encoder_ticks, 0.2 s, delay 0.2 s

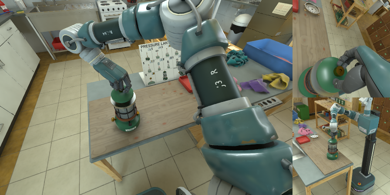R joints 118 9 -120 77 -55 111 3, 508 -48 282, 0 0 -100, -60 -80 -1, 32, tips 15 23 124, 24 70 125, 6 69 125, -10 41 66, -21 39 60. Torso joints 705. Base. Head -20 48. Camera 129 -28 625, 63 -23 -74, -34 -94 0
3385,2154,684,2924,1420,3313,2081,32,15,23,124,24,70,125,6,69,125,-10,41,66,-21,39,60,705,0,0,2048,1821,2593

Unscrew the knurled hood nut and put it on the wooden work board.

3364,2221,645,2832,1690,3223,2553,32,15,23,124,23,70,125,6,70,125,-10,41,65,-21,39,60,705,0,0,2048,1822,2593
